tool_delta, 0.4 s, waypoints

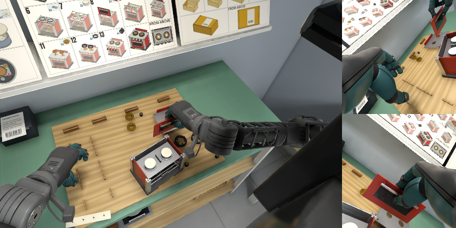R 54 594 434, -24 90 36, -51 -43 75, 1, tips 15 39 125, 23 55 126, 6 54 125, -10 41 60. L -202 588 253, 3 97 25, -11 26 -96, 46, tips 15 -16 125, 24 -77 125, 6 -77 125, -10 -40 66. Base. Camera 798, 7 79 61, 100 -9 0

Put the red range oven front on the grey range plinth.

R573423457500503493499t501506498i500498499m500497498r500500500 L500500500500500500501t500500500i500500500m500500500r500500500 B500500500
